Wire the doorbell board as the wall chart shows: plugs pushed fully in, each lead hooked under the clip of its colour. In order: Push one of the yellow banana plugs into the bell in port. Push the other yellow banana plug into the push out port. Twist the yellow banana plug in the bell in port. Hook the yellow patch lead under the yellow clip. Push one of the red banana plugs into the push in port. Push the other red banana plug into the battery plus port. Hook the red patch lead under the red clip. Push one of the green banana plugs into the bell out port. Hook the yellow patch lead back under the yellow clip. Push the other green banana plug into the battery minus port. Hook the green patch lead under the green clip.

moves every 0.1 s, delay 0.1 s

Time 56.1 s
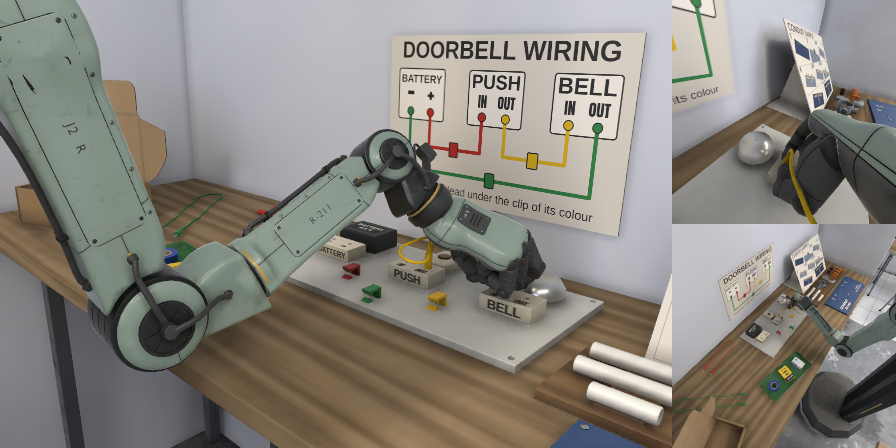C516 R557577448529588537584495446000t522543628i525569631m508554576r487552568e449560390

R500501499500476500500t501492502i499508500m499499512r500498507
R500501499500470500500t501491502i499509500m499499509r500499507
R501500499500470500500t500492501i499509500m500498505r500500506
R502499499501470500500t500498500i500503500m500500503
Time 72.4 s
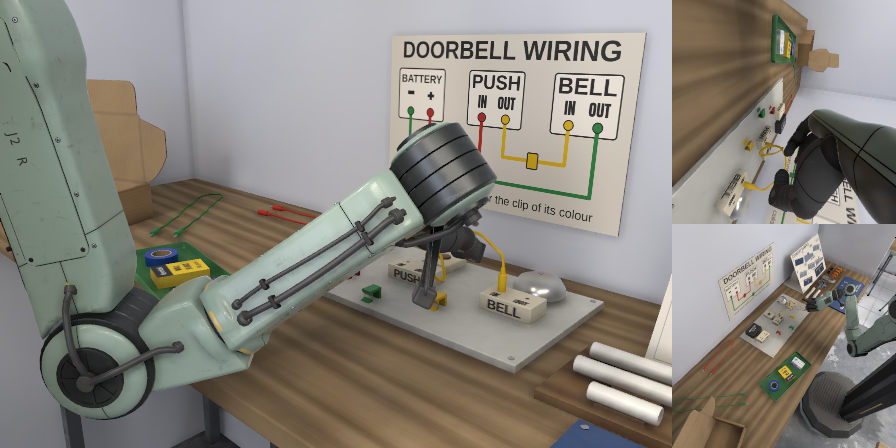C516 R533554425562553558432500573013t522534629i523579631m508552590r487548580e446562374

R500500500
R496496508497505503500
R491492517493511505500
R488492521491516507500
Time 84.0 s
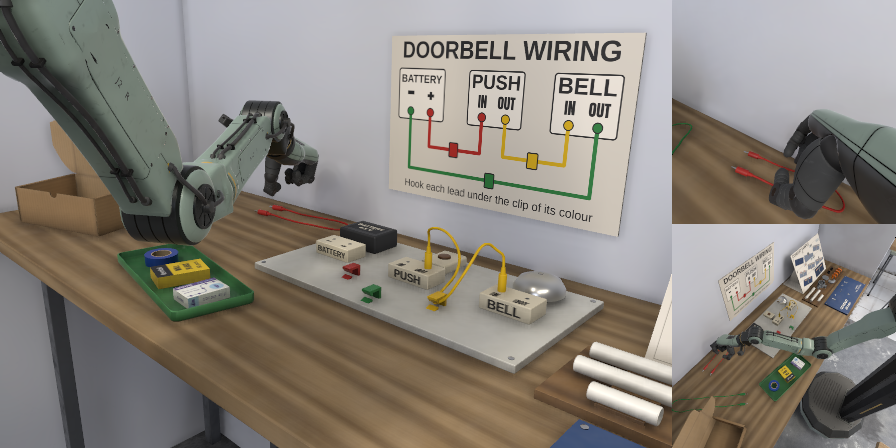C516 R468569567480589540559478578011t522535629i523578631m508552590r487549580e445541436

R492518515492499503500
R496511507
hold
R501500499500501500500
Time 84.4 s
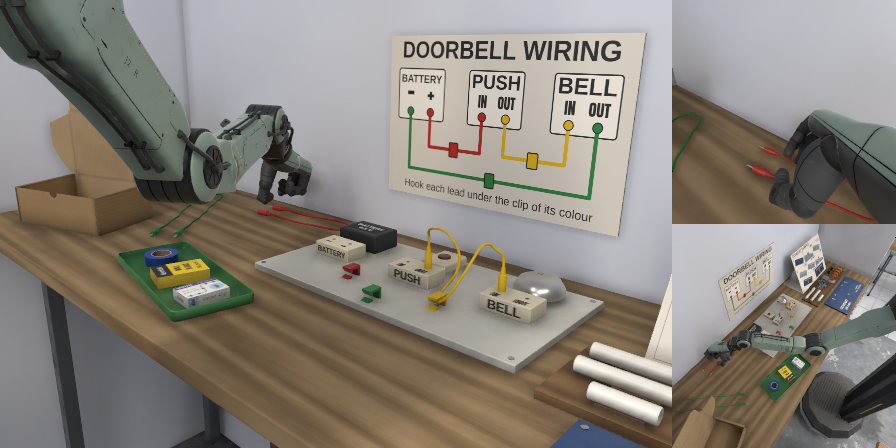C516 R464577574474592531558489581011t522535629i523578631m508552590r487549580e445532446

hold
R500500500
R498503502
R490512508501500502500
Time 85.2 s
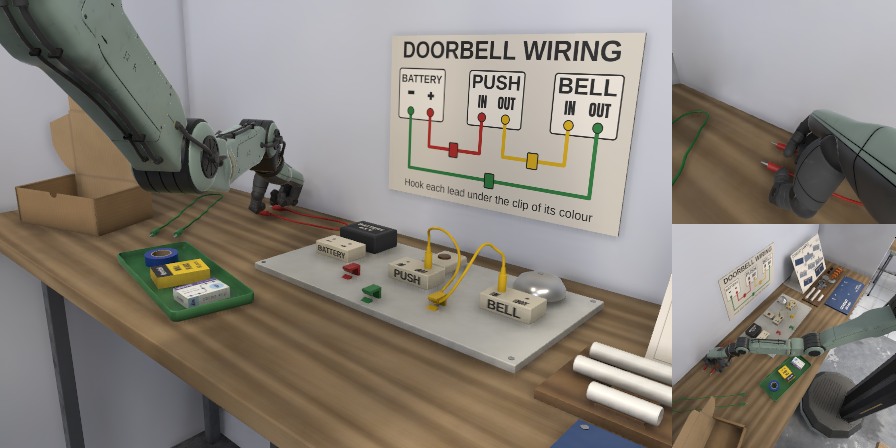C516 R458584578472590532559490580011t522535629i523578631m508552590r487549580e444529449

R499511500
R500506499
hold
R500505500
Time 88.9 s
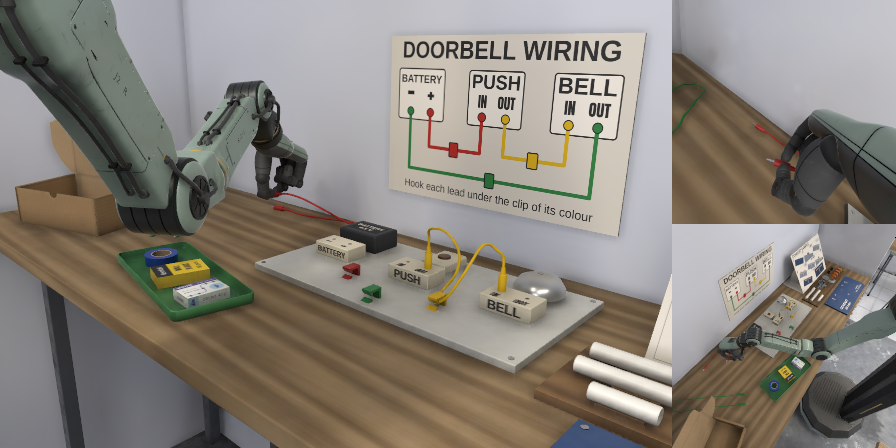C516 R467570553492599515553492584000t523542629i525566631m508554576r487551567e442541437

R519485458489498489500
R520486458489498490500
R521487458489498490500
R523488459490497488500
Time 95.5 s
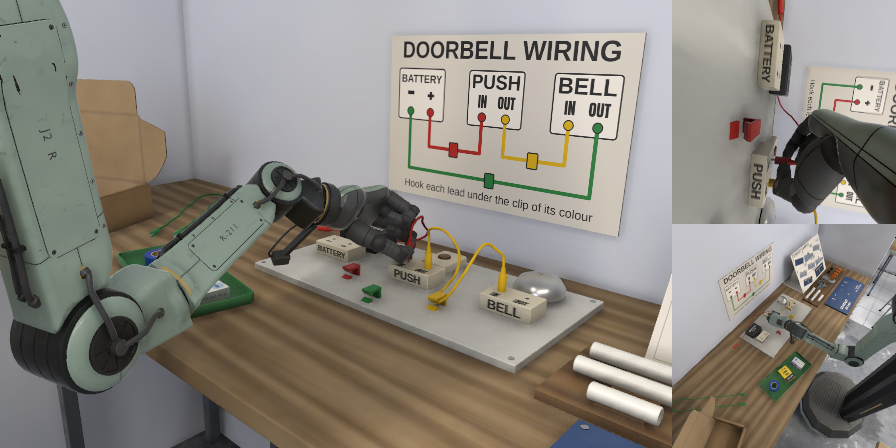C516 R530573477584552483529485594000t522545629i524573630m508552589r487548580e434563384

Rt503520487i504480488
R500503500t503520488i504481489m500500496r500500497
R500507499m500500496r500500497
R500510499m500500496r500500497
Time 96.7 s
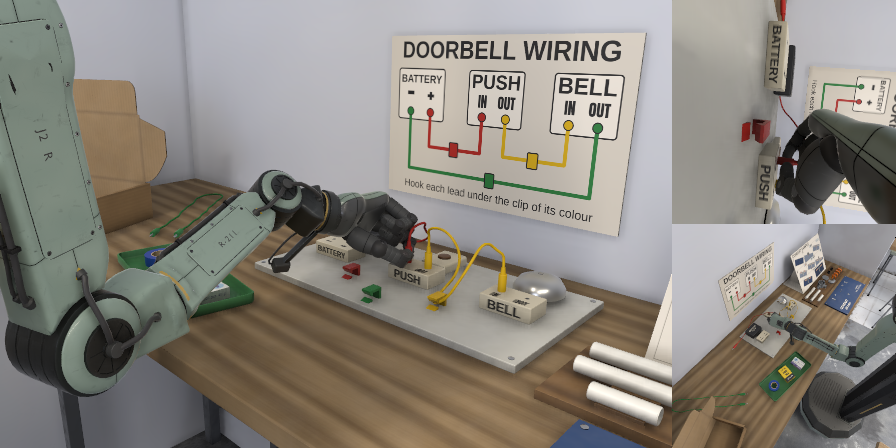C516 R530576477584552484529483594000t519546627i525570629m508553577r487550569e434563383

R500498501t504512493i502487494m500500502r500500502
R500498500t503499499i500499499m500499508r500499506
Rt502490502i499507501m500499511r500496509
Rt502489502i499509501m499501509r500497508
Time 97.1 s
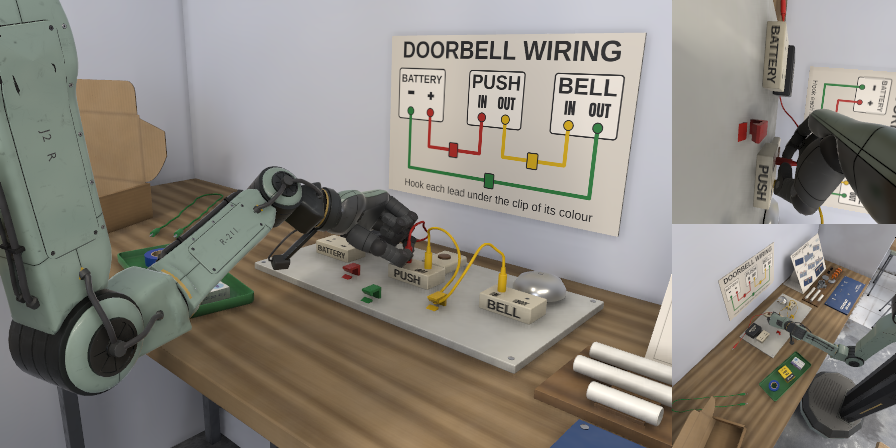C516 R530575477583552483529484594000t522543628i524571629m508552583r487549573e434563383

Rt501489502i499509502m499500506r500499506
Rt500496500i499504501m500500503
Rt500500499i500500501r500501502
R500499501i500499500m500500502
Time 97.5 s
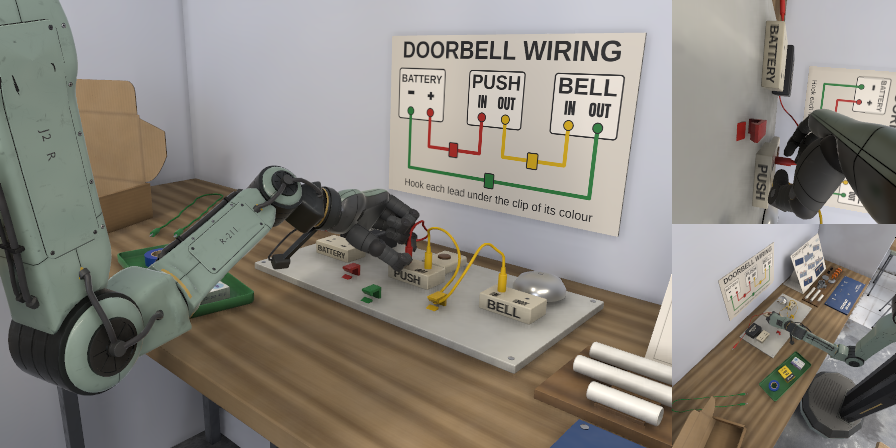C516 R530575477583552483529484594013t523534629i523579631m508552589r487548579e434563383

R496492502
R491484503
R481478505
R474477509500500501500m500500499
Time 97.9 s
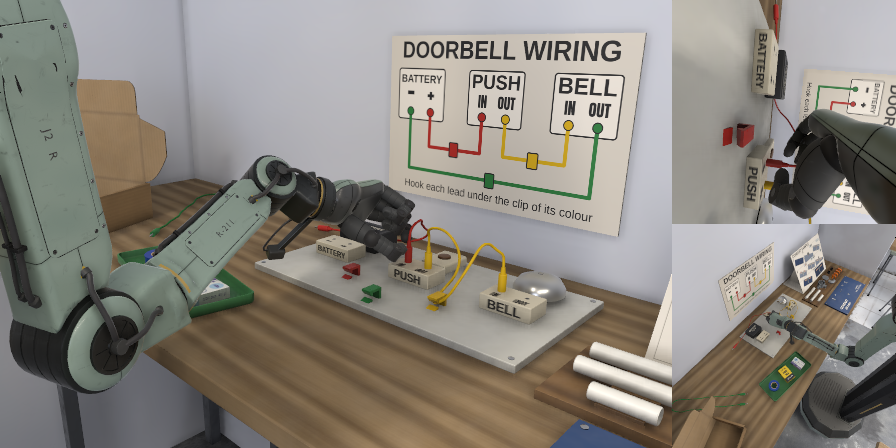C516 R525569478583552483529484594011t523535629i523578631m508552590r487548580e434563384

R478484518502501504500
R484492528505503509500
R486496536508505516500
R485497541511506521500
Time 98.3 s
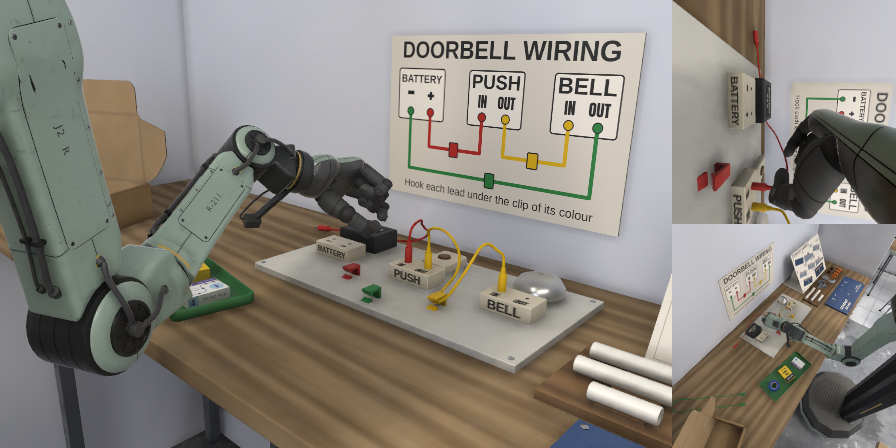C516 R517565487577561484533482593011t523535629i523578631m508552589r487548580e435562390

R484496541513507523500
R485495539514507525500
R487496536514507525500
R488498534514507525500
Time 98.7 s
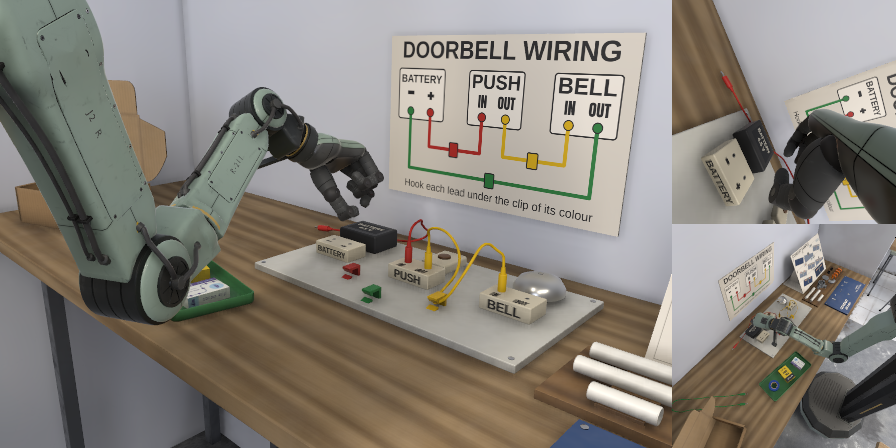C516 R508564507545589493552480583011t523535629i523578631m508552589r487548580e443555411

R488499533514506525500
R488499534514506525500
R487500535514507525500
R487502536514507525500
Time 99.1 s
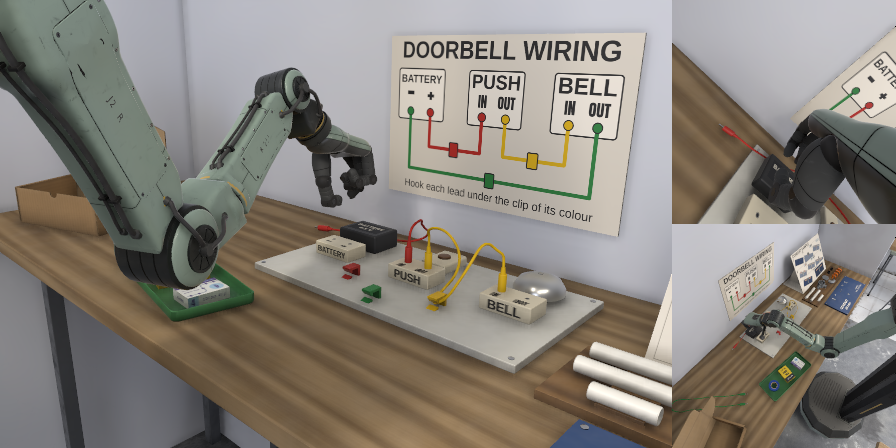C516 R502565521513599508565485574011t523535629i523578631m508552589r487548580e448551419

R485505538514507524500
R484507540514507523500
R484510538511505518500
R485512533508504512500
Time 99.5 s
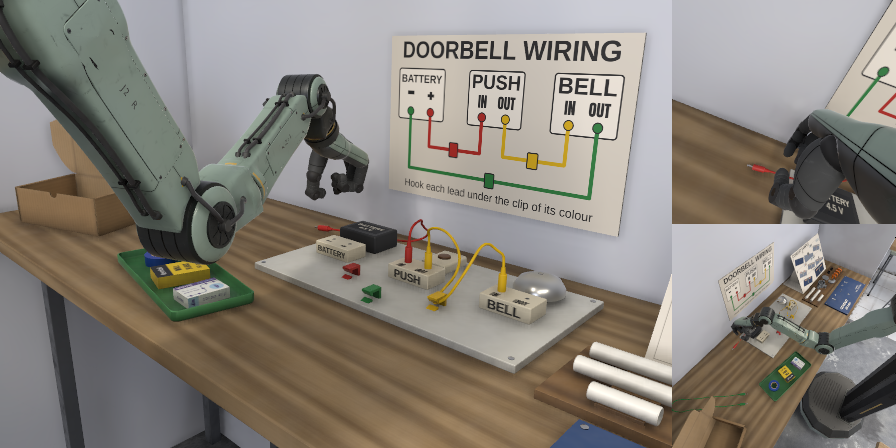C516 R493567542478593528576499565011t523535629i523578631m508552589r487548580e453545428

R487514525505502506500
R491515516
R495510508
hold
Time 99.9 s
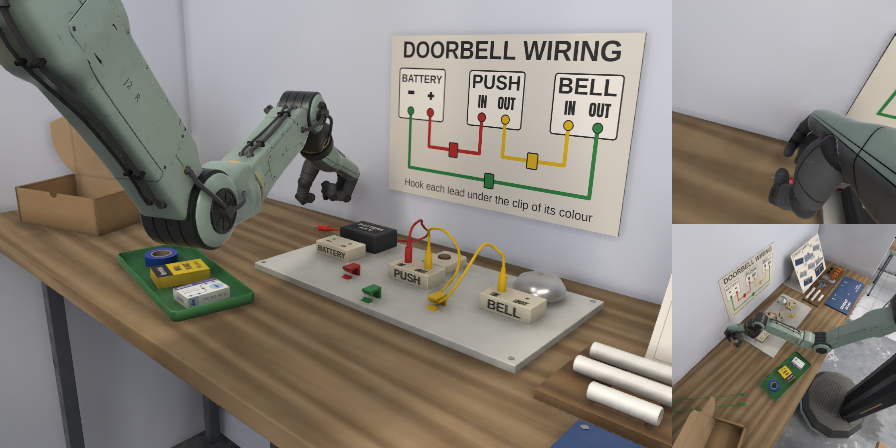C516 R488573550473591532577501563011t523535629i523578631m508552589r487548580e452543431

hold
hold
R508503495500497499500
R515506490499492499500
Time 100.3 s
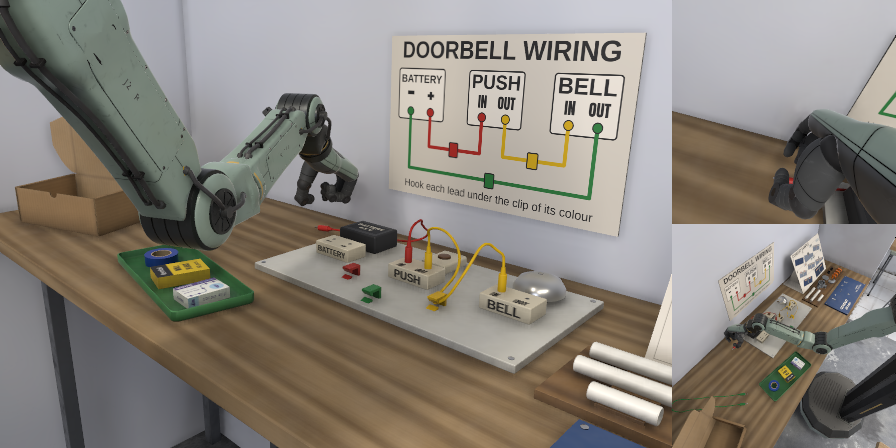C516 R489573549473591532576500565011t523535629i523578631m508552589r487548580e452543431

R519507486498489499500
R520507486498488498500
R517506489498490498500
R513505491499493499500
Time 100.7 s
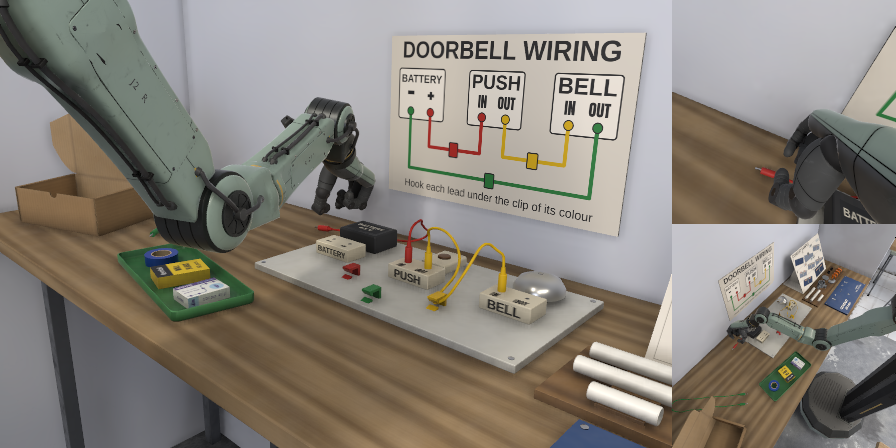C516 R497576544471592525566500575011t523535629i523578631m508552589r487548580e457543429

R507503495
R502501498
hold
hold
R489511508500501500500
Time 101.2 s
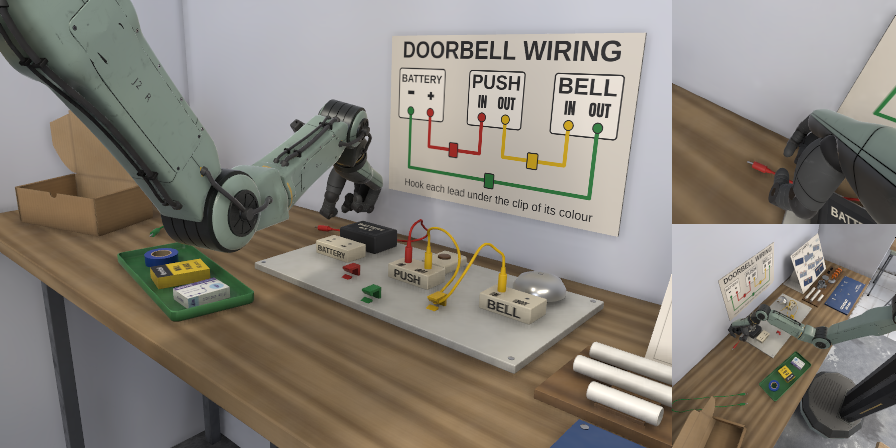C516 R499577542470593524562500578011t523535629i523578631m508552589r487548580e459543428

R480521515500502500500
R482523514499502499500
R489519509
R495515503
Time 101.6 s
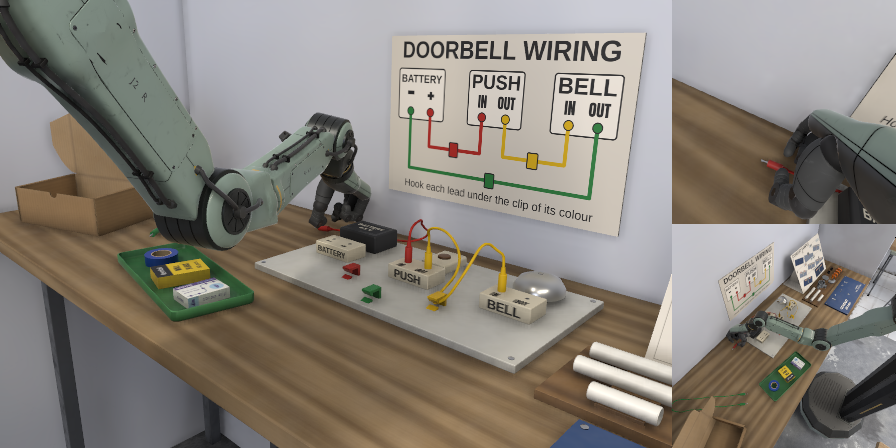C516 R493585547471593523564500577011t523535629i523578631m508552589r487548580e456542430

R499510500
R500505499
hold
Rt499500500
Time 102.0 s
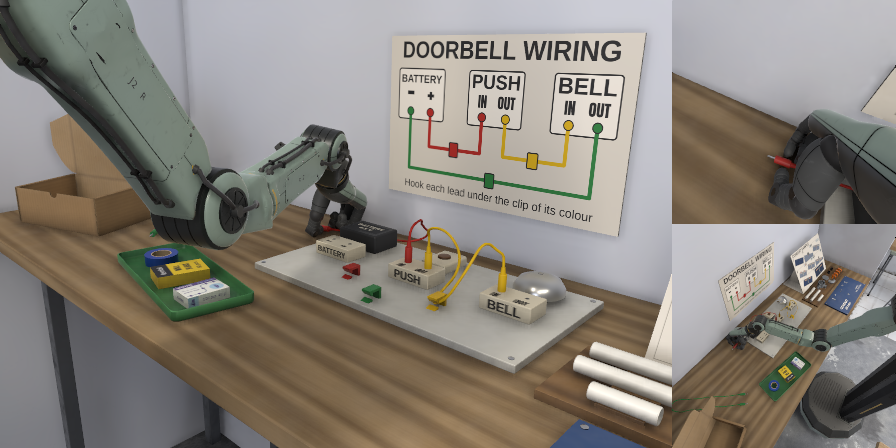C516 R492588547472593524564500577011t523535628i523578630m508552589r487548580e455543430

hold
hold
R500501500t499500501
Rt499501501i500498500
Rt499504500i500495500
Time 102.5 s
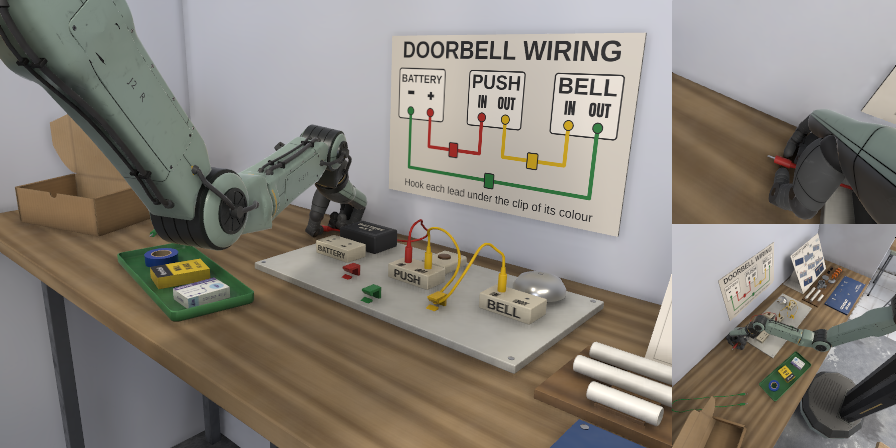C516 R492588547472593524564500577011t523535628i523578630m508552589r487548580e455543430

hold
R500501500t500504500i501495500
Ri501495500
Ri501495500
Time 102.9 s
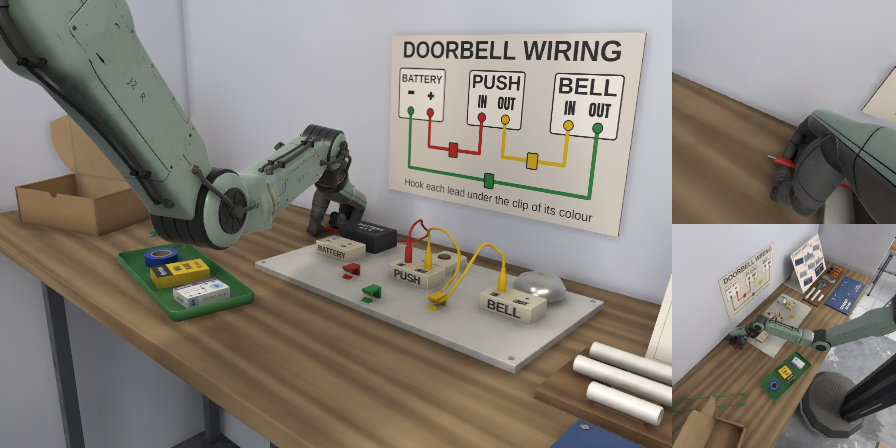C516 R492588547472593524564500577004t522539628i524572631m508552589r487548580e455543430

Rt500502500i500495500
Rt500503500i500495500
Rt500499500i500499500
Rt500503499i501496498m500500499r500500498
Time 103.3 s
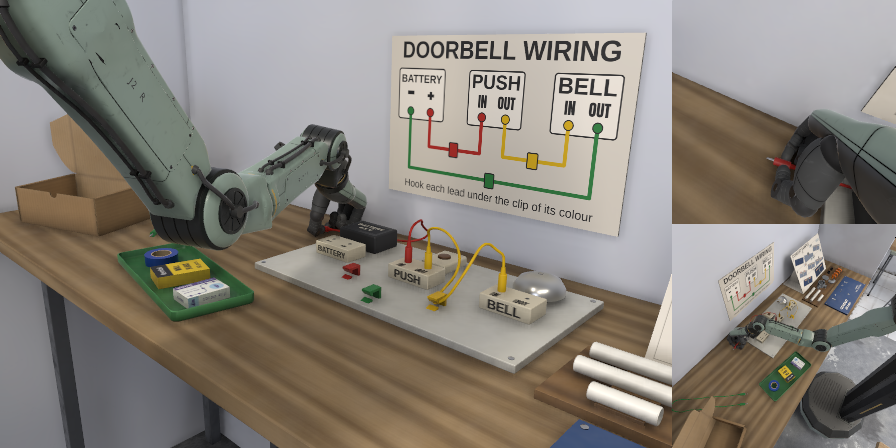C516 R492588547472593524564500577000t522540629i524568631m508552589r487548580e455543430

Rt501507496i502493495m500500496r500500496
Rt501510496i502491495
R500500500m500500496r500500496
R500497500t500506498i500494497m500500496r500500497
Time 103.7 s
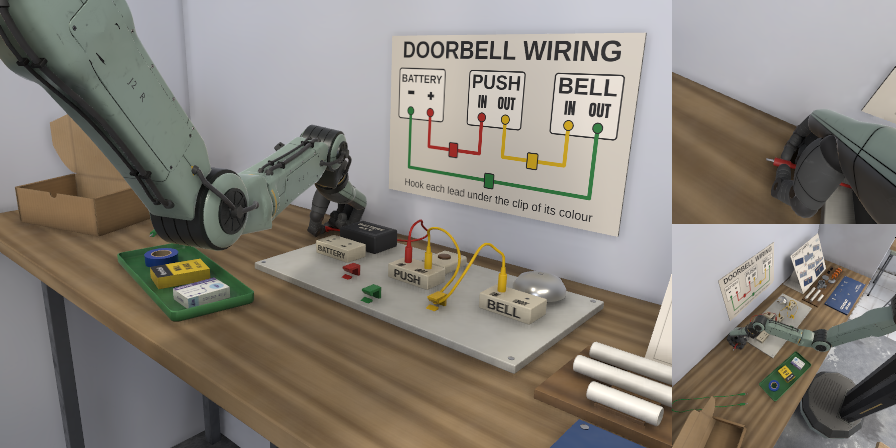C516 R492588547472593524564500577000t523542627i526566630m508552586r487548576e455543430

R501494500t500503499i500496499m500500496r500500497
R501491500m500500496r500501497
R500488500m500500496r500501497
R500486500t501504499m500500496r500501497
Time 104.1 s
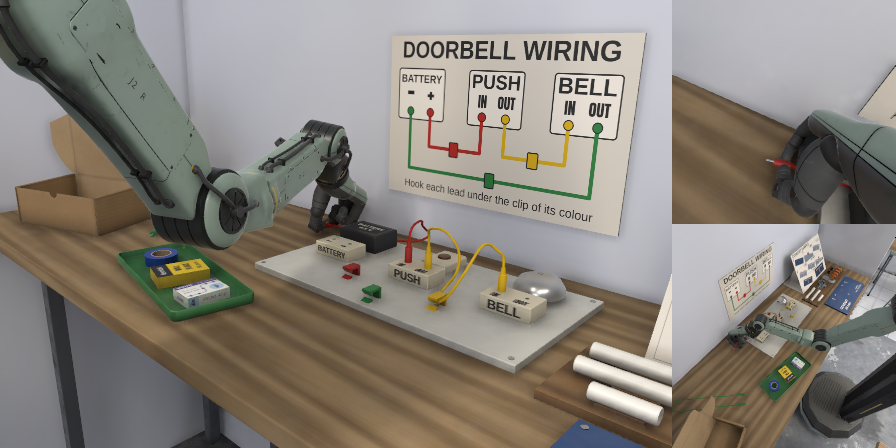C516 R492586547472593524564500577000t522541628i525567631m508552581r487549572e455543430

R500486501
R500491500m500501497r500501497
hold
R500500500
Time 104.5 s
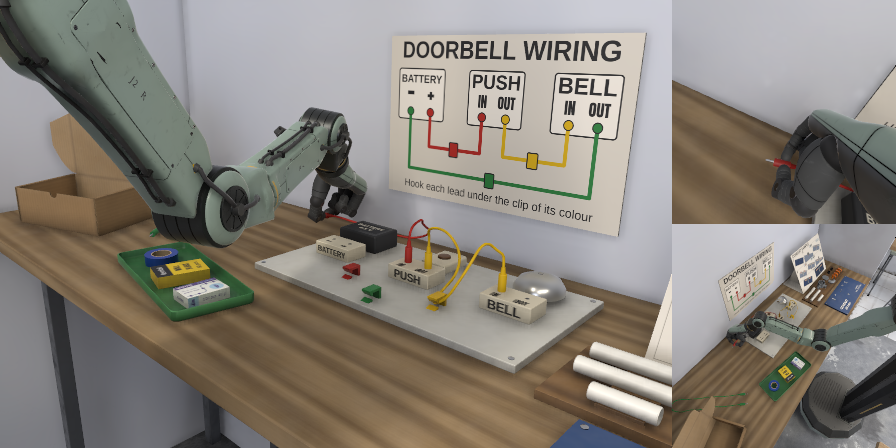C516 R492581547472593524564500577000t522541628i525567631m508553577r487550569e456542431

Rm500501499r500501499
hold
R500492498498500498500
R500481494495500493500
R500471489492500488500t501505498
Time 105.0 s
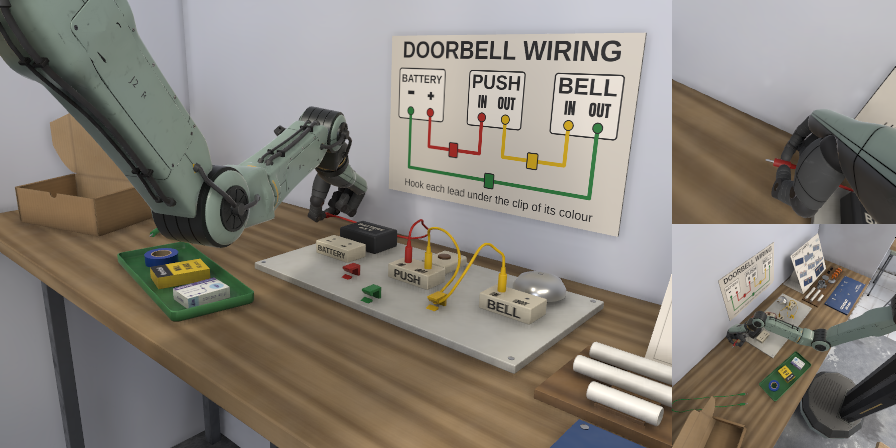C516 R492580547473594523564500577000t522541628i525567631m508554575r487551567e456542431

R500465484490499485500t502506497i501495497
R501463479489499483500t502507497i501494496
R503466474488499482500t501508497i501493496
R504475472487497480500t501509496i501492495
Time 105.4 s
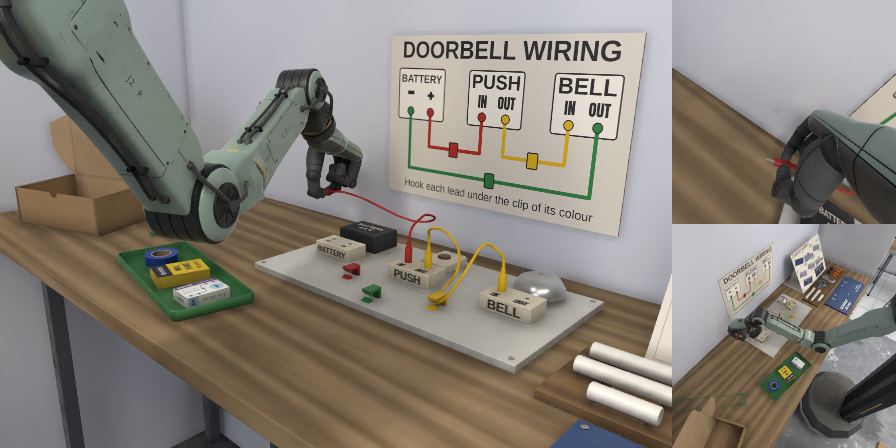C516 R494566540493599510564496577000t523541628i525566630m508554575r487551567e452542433

R503485473486495478500t502510496i502491496
R503493474486494477500
R503499474487494477500t502510496
R504504472487494476500i501490495
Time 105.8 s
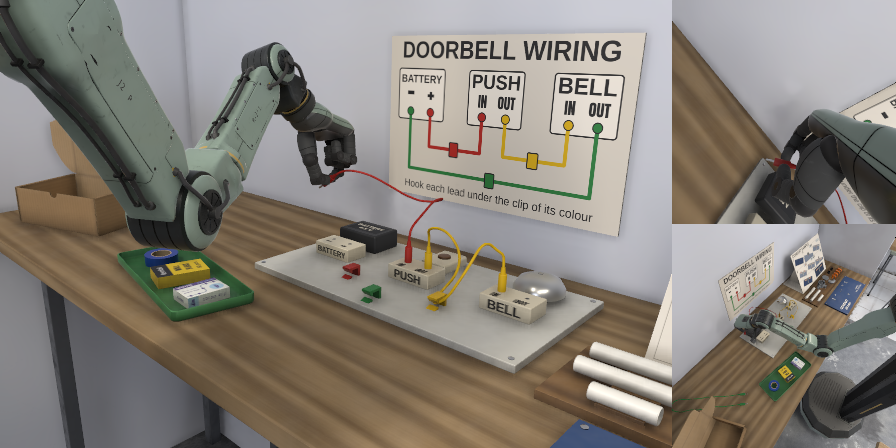C516 R497558527525596493557491582000t523542628i525566631m508554575r487551567e446544431

R505507472487494476500
R505510473487494476500
R505512473487494476500
R505513473487494477500
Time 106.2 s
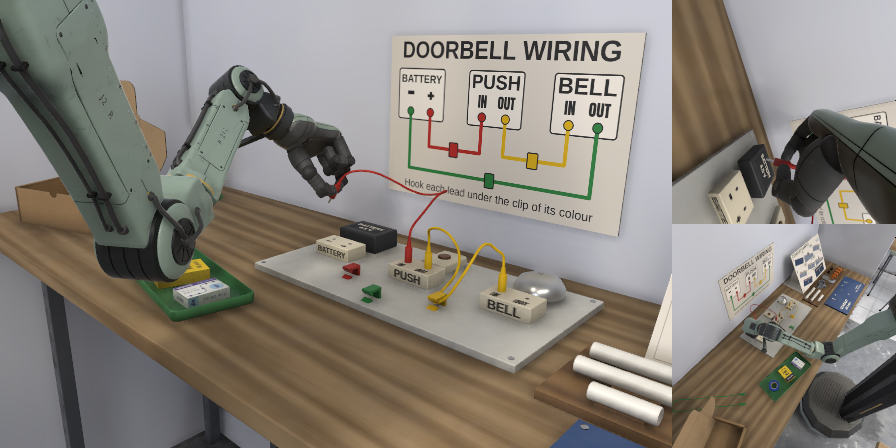C516 R500560514558579480545489588000t522542628i525566631m508554575r487551567e439552421

R506515474488494477500
R508515478491496482500
R509515483494498490500
R507511490497499496500
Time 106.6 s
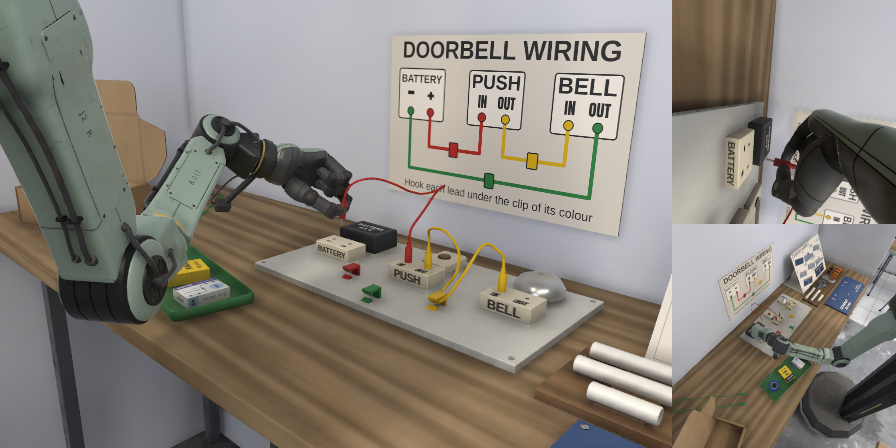C516 R505565502582551474534492594000t522542628i525566631m508554575r487551567e434559405

R503506496t501507497i501493496
Rt501504498i501496498
hold
hold
